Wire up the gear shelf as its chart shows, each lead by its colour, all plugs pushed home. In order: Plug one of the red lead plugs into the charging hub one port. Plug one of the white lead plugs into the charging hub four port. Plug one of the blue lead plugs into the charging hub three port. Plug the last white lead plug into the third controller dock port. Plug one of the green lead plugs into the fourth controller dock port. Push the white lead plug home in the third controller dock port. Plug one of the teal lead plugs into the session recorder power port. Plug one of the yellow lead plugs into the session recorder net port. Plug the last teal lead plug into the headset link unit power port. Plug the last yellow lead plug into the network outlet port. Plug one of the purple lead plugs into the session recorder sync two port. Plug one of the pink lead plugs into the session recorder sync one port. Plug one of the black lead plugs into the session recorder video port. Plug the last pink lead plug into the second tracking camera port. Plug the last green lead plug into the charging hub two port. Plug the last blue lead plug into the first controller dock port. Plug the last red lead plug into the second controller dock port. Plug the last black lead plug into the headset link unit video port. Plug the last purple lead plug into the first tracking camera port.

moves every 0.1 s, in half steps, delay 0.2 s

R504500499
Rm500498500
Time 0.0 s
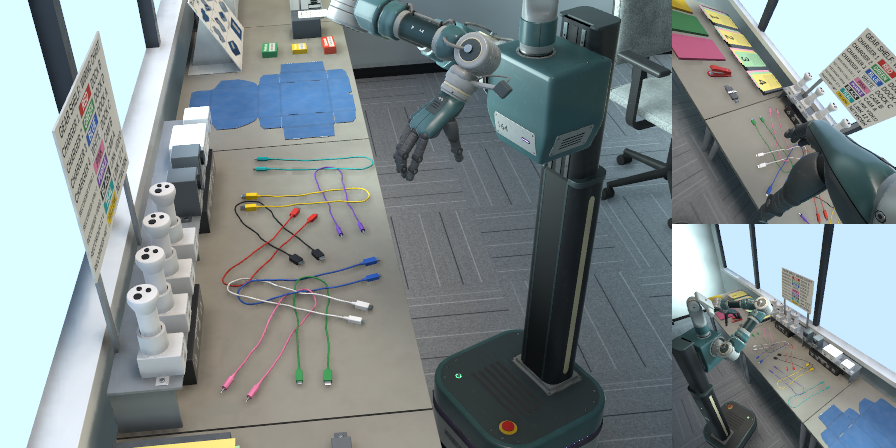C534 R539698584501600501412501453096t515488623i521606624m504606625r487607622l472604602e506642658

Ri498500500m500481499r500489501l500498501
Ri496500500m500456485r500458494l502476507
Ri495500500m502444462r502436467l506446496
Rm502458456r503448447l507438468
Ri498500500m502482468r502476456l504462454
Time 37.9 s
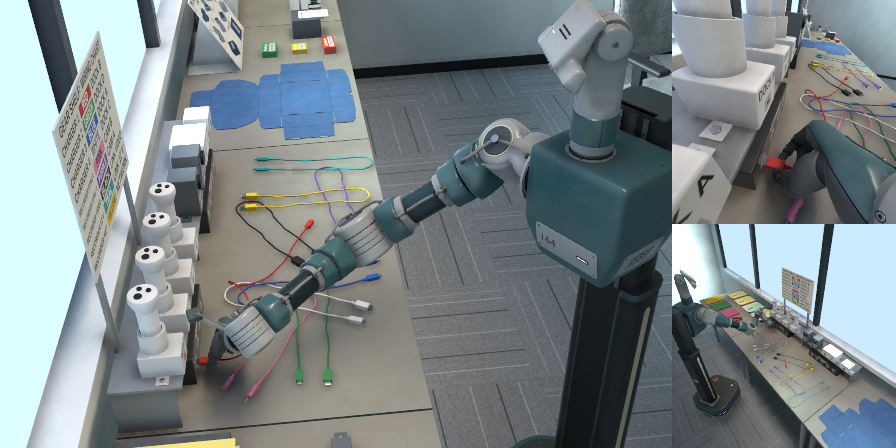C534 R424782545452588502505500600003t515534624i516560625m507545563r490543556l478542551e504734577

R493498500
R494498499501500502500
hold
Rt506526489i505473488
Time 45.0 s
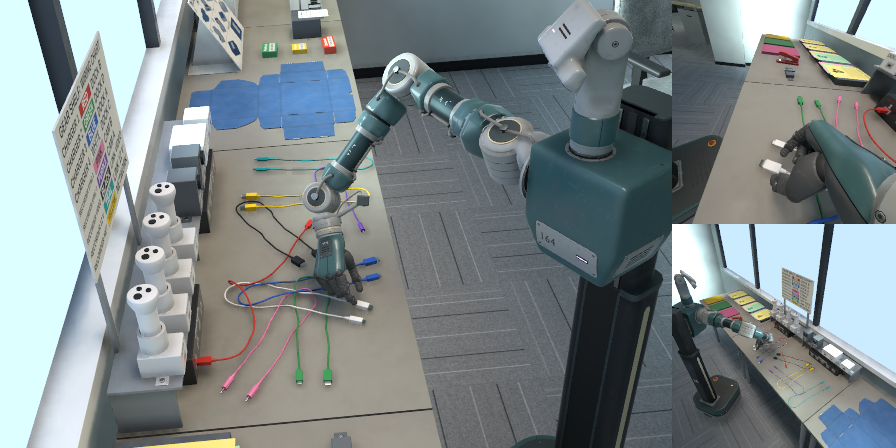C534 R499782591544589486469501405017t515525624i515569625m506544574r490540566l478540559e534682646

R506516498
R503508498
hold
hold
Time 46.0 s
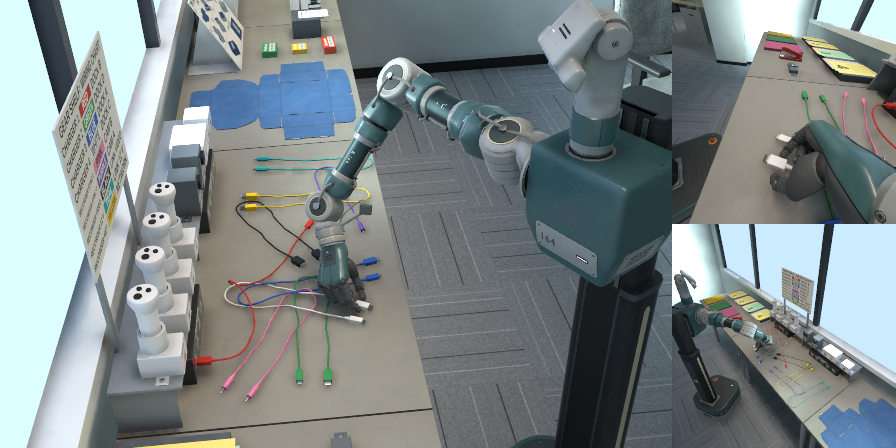C534 R500787591544589486470501405013t516527625i515565626m506544574r490540566l478540559e531684645

Rt499504500i500493500
R503500501t499505500i501493500
R503490501t499501500i500496499
R503478501t500507498i501490497m500500499r500500499e517496511
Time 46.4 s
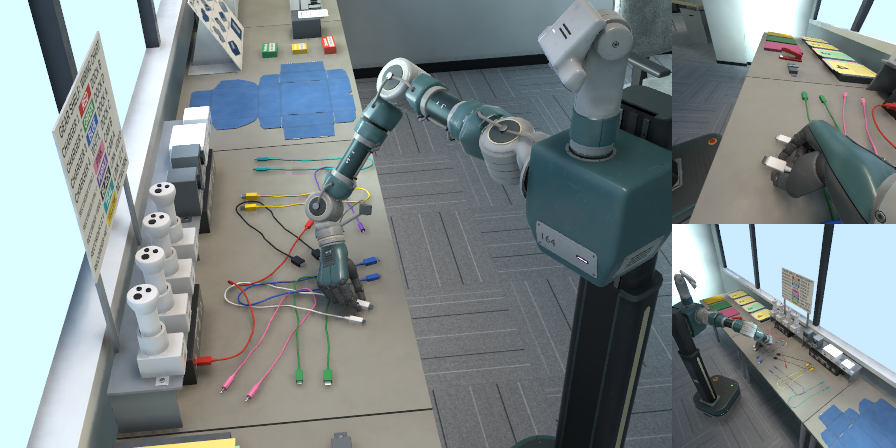C534 R500787591544589486470500405007t516531625i515561626m506544574r490540566l478540559e531684645

R502450499t502515495i503485494m500500497r500500497l501500498e533492517
R503432498t502513496i502489496
R504446499t501510497i501492497m500500497r500500497l501500497
R502474499t501509497m500500497r500500497
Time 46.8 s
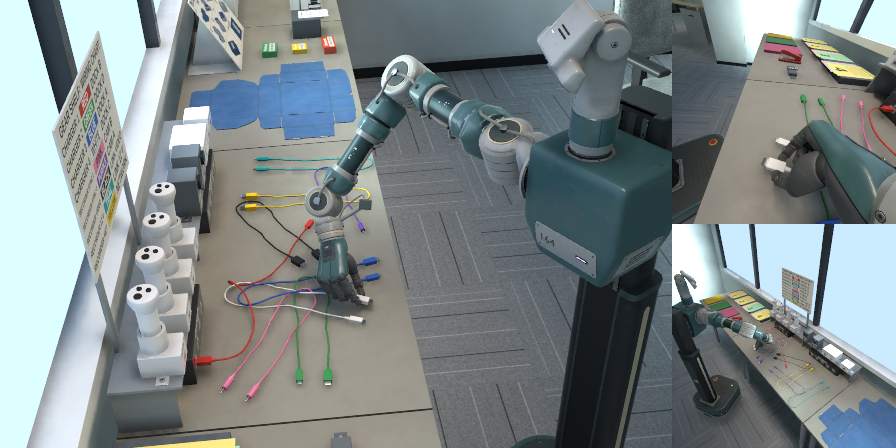C534 R500782591544589486470501405005t515531625i516558626m506544573r490540565l479540559e535682647

R499490498i501491497m500500497r500500497l500500498
Rm500500497r500500497l500500498
hold
R503500498m500500497r500501497l500501498
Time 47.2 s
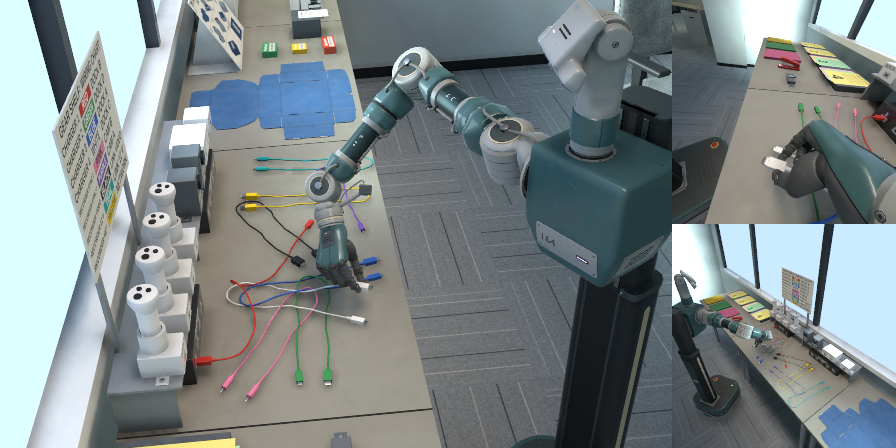C534 R500774591544589486470501405005t515532624i516559626m506544569r490540562l479540556e540680649

R502496499500502500500
R493478500500512500500t502509498m500500497r500501498l500501498
R479460502500524500500
R468464502500540500500m500501497r499501498l500501498
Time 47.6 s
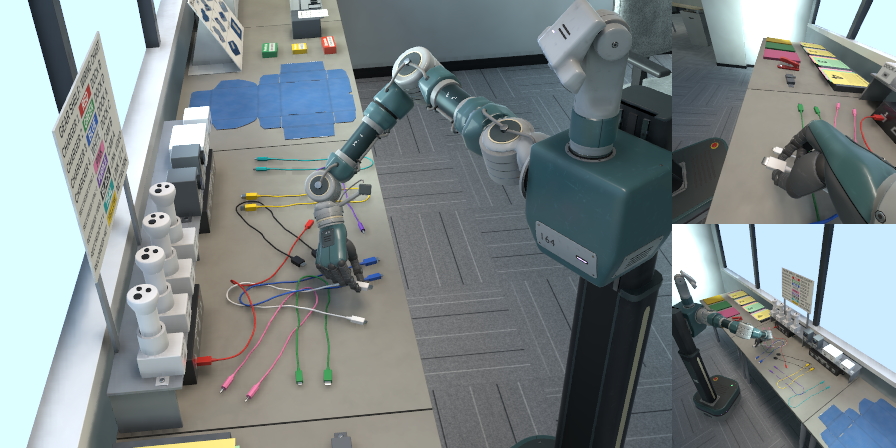C534 R500773591544589486468501405005t515532624i516559626m507544566r490541558l479541553e540680649

R458476502500554500500e531492511
R455488501499560498500e524496508
R454494499499562498500e518494505
R454500499500562500500e511490502
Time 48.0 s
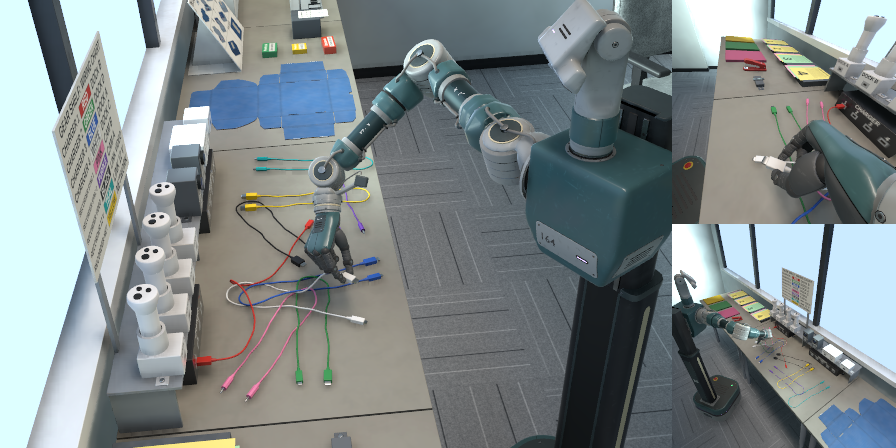C534 R492767591538588472439501420006t516532624i516559626m507545563r490542556l478542551e546677651

R454500499500560500500t500510497i501490497r500501500e506490501
R454500499500560500500
R454500499500560500500t500509497i501491497
R455502497498560501500i502490497
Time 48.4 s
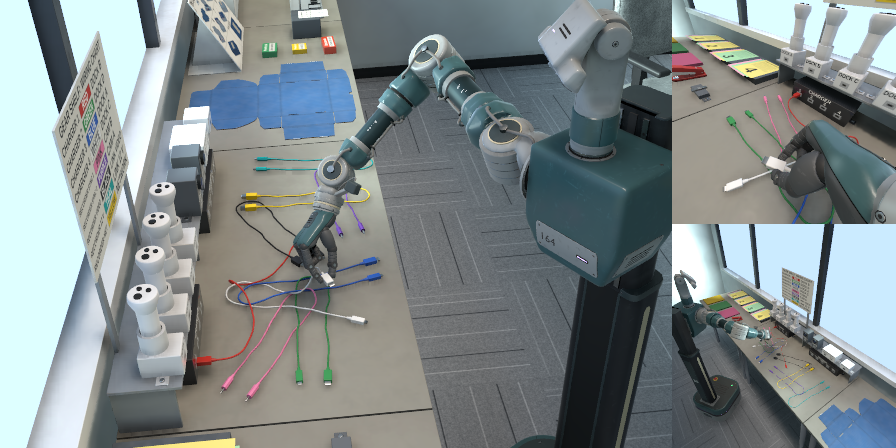C534 R481767590523588458411502455006t516532624i516559626m507545563r490542556l478542551e549675652

R455502497498558501500t500508498
R452500496499558503500t501511497i502489496
R453502495501560502500t500509498i501491497
R453506495500562500500t501510498i501490497
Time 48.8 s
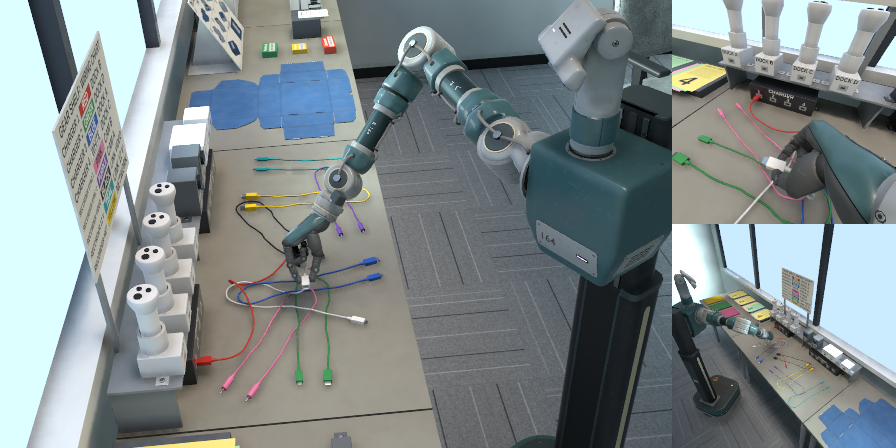C534 R470767590503587452400501497006t516531624i516559626m507545563r490542556l478542551e543669649

R455508497498562501500t501512496i502489496
R456510498499560503500t501514496i502487496
R457512497501560502500t500509497i501491497
R457514497500562500500t500509498i501490497
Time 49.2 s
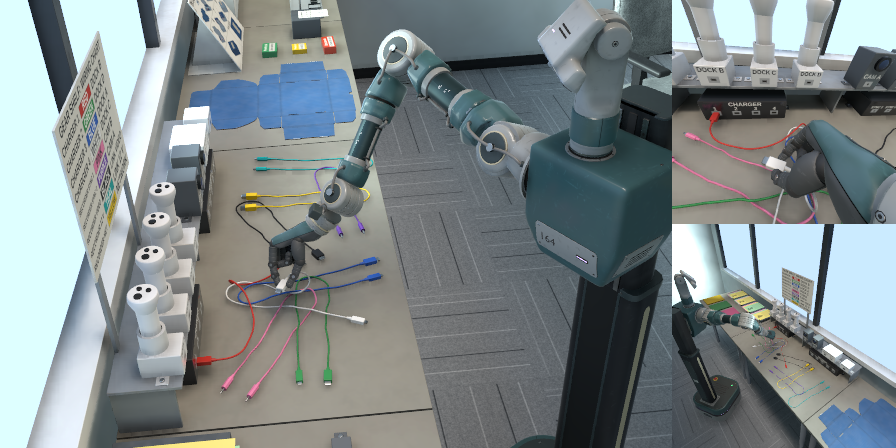C534 R459769589481587455409501542005t516532624i516559626m507545563r490542556l478542551e532667643

R456516496500562500500t501511497i502488496
R456518496501560502500t501510498i502490497r500501499
R456520496501560502500t500509497i501491497
R456522496499560503500
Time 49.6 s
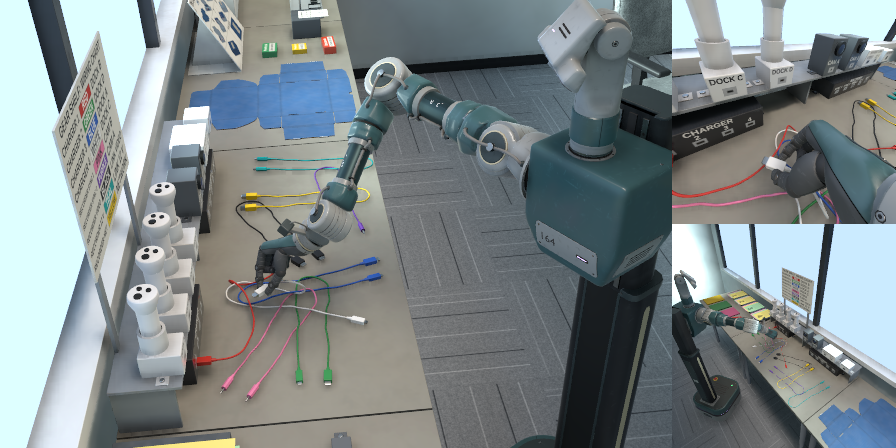C534 R448772589463587468436501577005t516532624i516559626m507545562r490543556l478542551e524682640

R453524495499560503500t500511497i501489496
R453522495501554502500t501510498i502490497
R452520493501544502500
R456516496501530502500t501509497i502492497
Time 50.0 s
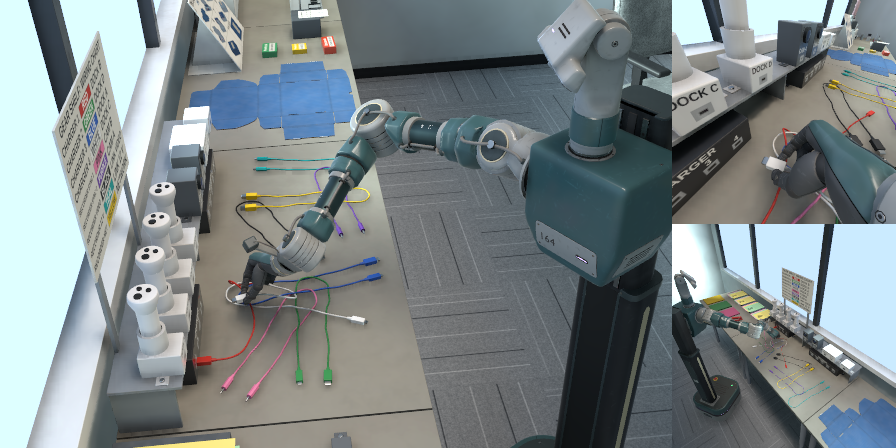C534 R438778589452587487475501597006t516532624i516559626m507545562r490543556l478542551e516701631

R464510497501518502500i501491497e477528458
R476504499501508502500
R487500499
R497498499
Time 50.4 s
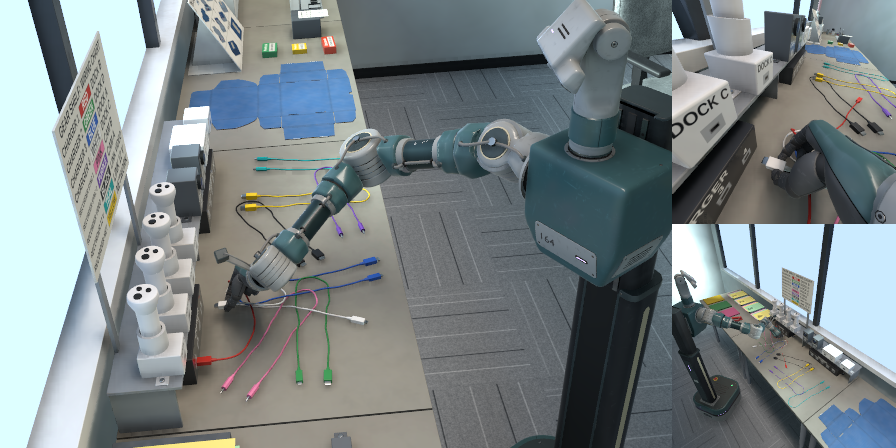C534 R428781588450586497495500600006t516532624i516559626m507545562r490543556l478542551e509712620

hold
hold
hold
R491500497501498504500
R479502494499494510500
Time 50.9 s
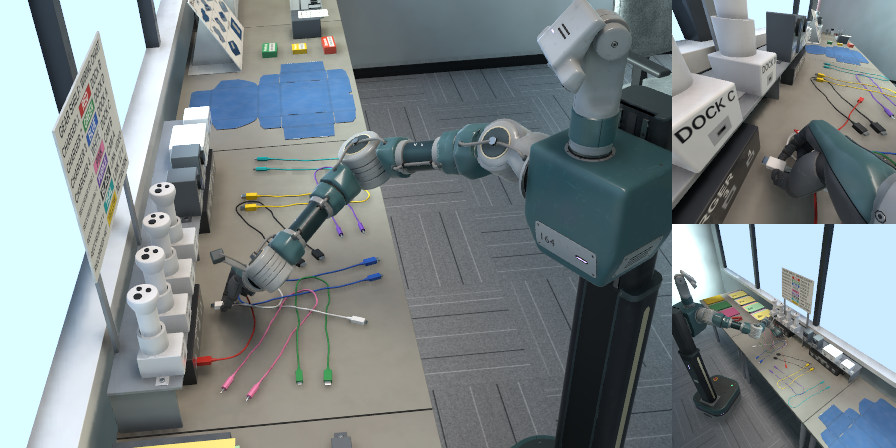C534 R427781588450586498495500600006t516532624i516559626m507545562r490543556l478542551e509713618

R482502495499494510500
R491500497
R496498498
R499498498
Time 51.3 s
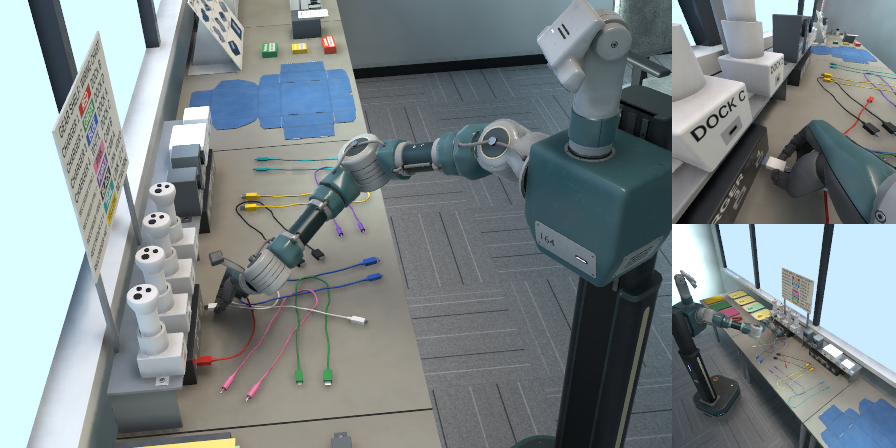C534 R423782588445584496492500600006t516532624i516559626m507545562r490543556l478542551e508714617

hold
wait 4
R504498499
hold
hold
